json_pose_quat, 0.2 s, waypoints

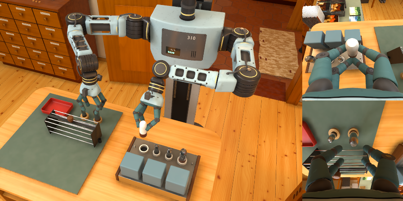R 436 -334 119, 20 -1 -98, 8 100 0, 46, tips 18 -31 131, 19 32 131, -19 30 131, -19 -30 131. L 530 -64 194, 73 -11 -67, -15 -99 0, 19, tips 19 17 129, 19 -18 131, -19 -4 130, -19 4 130. Base. Camera 1120 124 976, -67 -18 -72, -26 97 0
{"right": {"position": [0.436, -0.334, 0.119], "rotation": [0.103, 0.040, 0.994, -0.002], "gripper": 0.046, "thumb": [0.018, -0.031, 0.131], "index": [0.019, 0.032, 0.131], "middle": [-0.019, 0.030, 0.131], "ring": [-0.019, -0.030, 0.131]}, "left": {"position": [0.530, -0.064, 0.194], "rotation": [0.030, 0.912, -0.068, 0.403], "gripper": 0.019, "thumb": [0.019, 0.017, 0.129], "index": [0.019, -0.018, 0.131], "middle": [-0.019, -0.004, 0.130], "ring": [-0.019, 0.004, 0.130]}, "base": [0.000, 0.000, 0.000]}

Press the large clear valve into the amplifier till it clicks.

{"right": {"rotation": [0.103, 0.040, 0.994, -0.003], "thumb": [0.019, -0.031, 0.130], "index": [0.019, 0.031, 0.130], "middle": [-0.019, 0.031, 0.131], "ring": [-0.019, -0.031, 0.131]}, "left": {"position": [0.530, -0.064, 0.195], "rotation": [0.031, 0.912, -0.071, 0.404], "gripper": 0.004, "thumb": [0.019, -0.018, 0.107], "index": [0.019, 0.032, 0.087], "middle": [-0.019, 0.039, 0.083], "ring": [-0.019, -0.039, 0.082]}, "base": [0.000, 0.001, 0.000]}
